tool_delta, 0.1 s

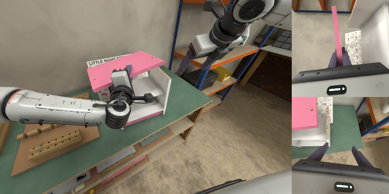R 198 224 411, -4 86 52, 97 -10 23, 100. L -73 241 432, 1 5 100, 16 99 -5, 15. Base. Head -15 43. Camera 585, 0 69 73, 100 0 0

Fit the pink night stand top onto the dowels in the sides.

R502496501501501500500 L509502500502502504485 B500500500
